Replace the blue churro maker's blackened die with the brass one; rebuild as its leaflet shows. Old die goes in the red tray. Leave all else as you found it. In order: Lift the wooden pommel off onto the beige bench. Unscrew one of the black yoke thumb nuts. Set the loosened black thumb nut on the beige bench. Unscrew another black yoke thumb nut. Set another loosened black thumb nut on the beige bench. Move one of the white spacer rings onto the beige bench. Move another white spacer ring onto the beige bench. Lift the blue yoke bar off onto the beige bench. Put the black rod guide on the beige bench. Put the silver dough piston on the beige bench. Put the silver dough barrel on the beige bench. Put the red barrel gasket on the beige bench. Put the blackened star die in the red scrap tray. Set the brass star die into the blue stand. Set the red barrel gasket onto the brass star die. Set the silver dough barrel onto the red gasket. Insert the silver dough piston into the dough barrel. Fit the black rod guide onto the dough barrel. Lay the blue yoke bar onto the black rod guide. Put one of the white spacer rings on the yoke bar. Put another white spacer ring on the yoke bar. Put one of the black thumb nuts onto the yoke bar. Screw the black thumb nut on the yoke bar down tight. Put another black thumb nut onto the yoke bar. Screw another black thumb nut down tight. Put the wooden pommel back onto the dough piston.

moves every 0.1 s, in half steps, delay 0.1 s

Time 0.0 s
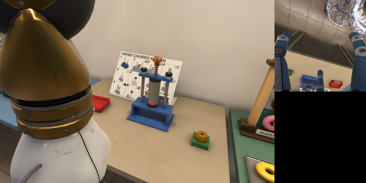C526 R483557283501600500417500556142t500418647i571541647m429541647e406494253

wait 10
R500496500
R500488500e500488500
R500476500e500474500
R500464500e500462500
R500454500e500458500
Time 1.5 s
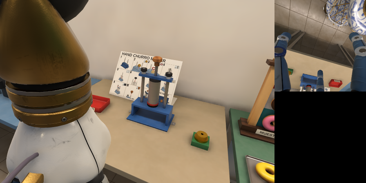C526 R483553283501600500417500556142t500418647i571541647m429541647e406491253

R500446500e500458500
R500452500e500458500
R500456500e500458500
R500456500e500458500
R500460500e500458500
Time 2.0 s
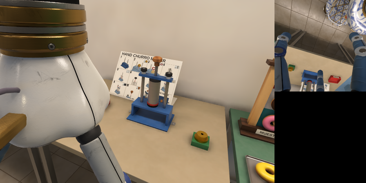C526 R483540283501600500417500556142t500418647i571541647m429541647e406480253

R500460500e500458500
R500460500e500458500
R500458500e500458500
R500456500e500458500
R500458500e500458500
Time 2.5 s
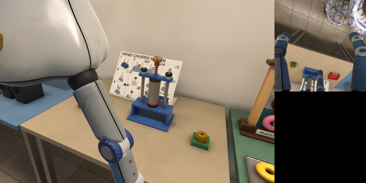C526 R483529283501600500417500556142t500418647i571541647m429541647e406468253

R500460500e500458500
R500460500e500458500
R500458500e500458500
R500462500e500458500
R500472500e500460500
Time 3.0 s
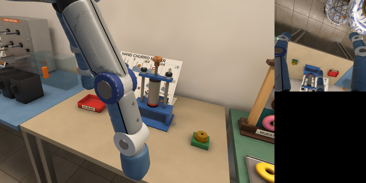C526 R483518283501600500417500556142t500418647i571541647m429541647e406457253

R500484500e500474500
hold
hold
hold
hold
hold
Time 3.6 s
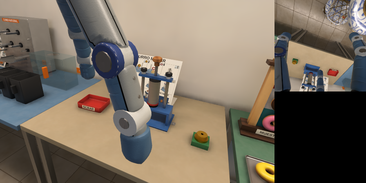C526 R483515283501600500417500556142t500418647i571541647m429541647e406452253

B503499501
B507498502
B512496503
B517494504
R502500500 B522493505
B527492506
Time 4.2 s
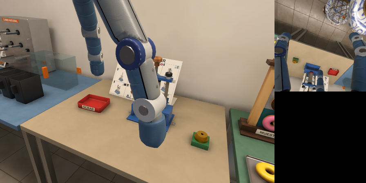C526 R487515287501600501416500555142t500418647i571541647m429541647e410452256

B532491508
B535489509
B538488510
B542487510
B545486511
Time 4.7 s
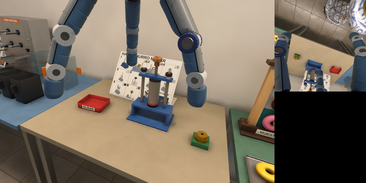C526 R499515301501600501415500552142t500418647i571541647m429541647e424452268

B547486511
B548485512
B549485512
B549485512
B549485512
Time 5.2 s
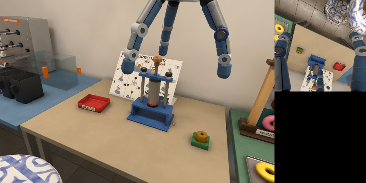C526 R517515322501600500413500549142t500418647i571541647m429541647e443452287

B548485512
B547486512
B545486511
B543486510
B540488510
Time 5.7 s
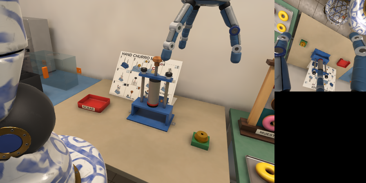C526 R533515345501600500411500545142t500418647i571541647m429541647e461452306

B537489509
B533490508
B529491507
B524492506
B519494505
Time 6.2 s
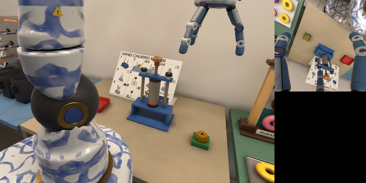C526 R546515362500600500409500542142t500418647i571541647m429541647e474452321

B514496503
B509497502
hold
hold
hold
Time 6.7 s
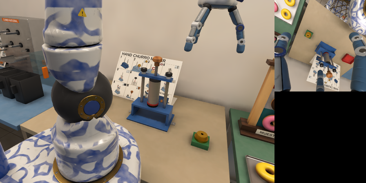C526 R550515368500600500409500541142t500418647i571541647m429541647e479452326

hold
hold
hold
R493502517500506500500t500502500i498499500m502499500
R488506538500514500500t500508500i493496500m507496500
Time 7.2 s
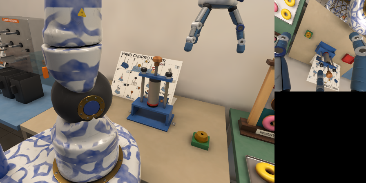C526 R549515368500600501409500541142t500418647i571541647m429541647e479452326

R484510550500514500500t500512500i490494500m510494500
R481510553500514500500t500511500i491495500m509495500
R481510555500512500500t500508500i491495500m509495500
R481512555500512500500t500506500i491495500m509495500
R483512556500510500500t500505500i491495500m509495500
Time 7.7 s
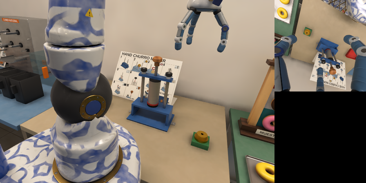C526 R545518381500600500415500552120t500432647i559534647m441534647e481452329

R483510556502510500500t500505500i491495500m509495500
R481512555502510500500t500507500i491495500m509495500
R481512553500510500500t500508500i491494500m509494500
R481512555500510500500t500508500i492495500m508495500
R481512555502510500500t500508500i496498500m504498500
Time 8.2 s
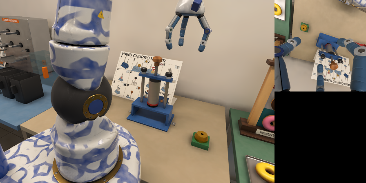C526 R540521396500600500420500560092t500442647i545526647m455526647e486453335

R483510556502510500500t500508500i497498500m503498500
R481512555500510500500t500508500
R483512556500510500500t500508499i484491497m516491497
R483512556502510498500t500501500i499500500m501500500
R481512553502510498500t500500499
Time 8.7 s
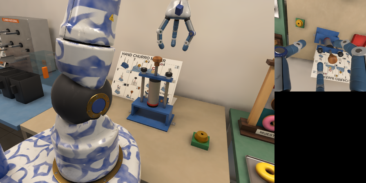C526 R535524411500600499426500568072t500454647i538521647m462521647e491455343

R481512555500512500500t500499500i507504501m493504501
R481512555500512500500
R481512555502510500500
R481512553502512500500
R483512554502512500500
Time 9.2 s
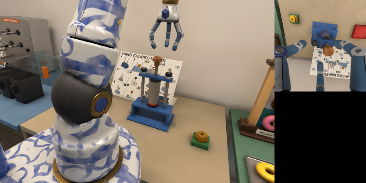C526 R530528426500600499434500575075t500454646i539523647m461523647e494459353

R484510548500512500500
R487508536500512500500
R494506519502508498500
R499502506
hold
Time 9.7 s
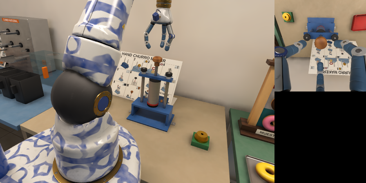C526 R526530437500600499442501581075t500454646i539523647m461523647e496464361

hold
R500518502500502502500
R499538504
R500554502
R498558500
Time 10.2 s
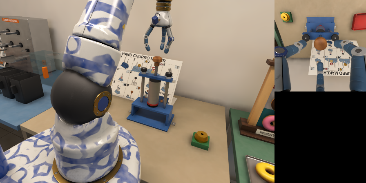C526 R526534437500600500443500582075t500454646i539523647m461523647e497464362

R498550498
R500534500t500503500i497498500m503498500
R500518500t500505500i496497500m504497500
Rt500505500i496497500m505497500
Rt500505500i495497500m505497500
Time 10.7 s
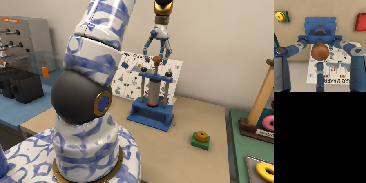C526 R526545437500600500443500582070t500457647i538521647m462521647e498465363

Rt500505500i495498500m505497500
Rt500505500i495498500m505497500
Rt500505500i495497500m505497500
Rt500505500i495497500m505497500
Rt500505500i495497500m505497500
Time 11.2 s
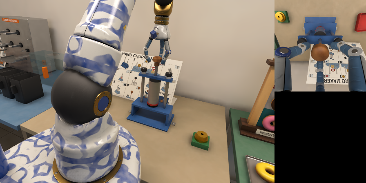C526 R526545437500600500443500582055t500465647i531518647m470517647e497465363

Rt500505500i495497500m505497500
Rt500505500i495497500m505497500
Rt500505500i495497500m505497500
Rt500501500i498499500m505497500
Rt500516494i479488490m521488490
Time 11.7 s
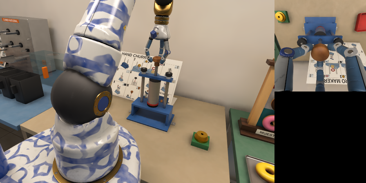C526 R526545437500600500443500582040t500471647i525514648m476513648e497465363

Rt500532483i462478472m538478472
Rt500542471i452473453m547473453
Rt500541472i453473455m546474455
Rt500540473i454473456
Rt500539474i454472456
hold
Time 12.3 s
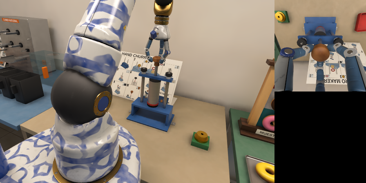C526 R526546437500600500443500582035t500474645i523514646m478513646e497465363

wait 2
R500474500
R500448500
R500426498
R500418500
R500426500
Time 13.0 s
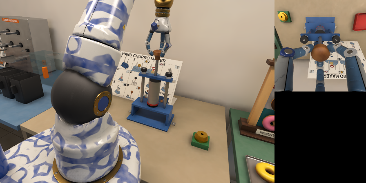C526 R526536437500600500443500582035t500474645i523514646m478513646e497464361

R500444500
R502458500
R502466500
R500466500
R498472500
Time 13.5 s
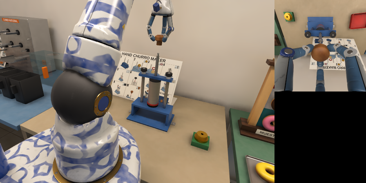C526 R526521437500600500443500582035t500474645i523514646m478513646e496464361

R500482500
hold
hold
hold
R505512487500520500500
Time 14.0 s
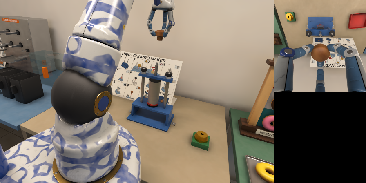C526 R526517437500600500443500582035t500474645i523514646m478513646e496464362

R510528471500544500500
R517554444500564500500
R526578421500576500500
R530594408500578500500
R531598406500574500500
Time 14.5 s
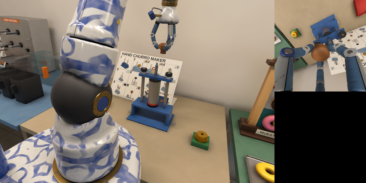C526 R531531424499600500490500599035t500474645i523514646m478513646e493459354

R528600408500570500500
R528602410498568500500
R530604410498566500500
R529606414498564500500
R527608416498562500500
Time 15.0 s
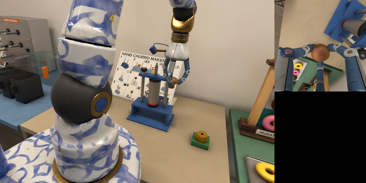C526 R539560399499600500552500585035t500474645i523514646m478513646e492456346

R524610419500562498500
R523612423500562498500t500538475i454471455m546474454
R524614427500560498500
R523618433498558500500
R519620443498556500500
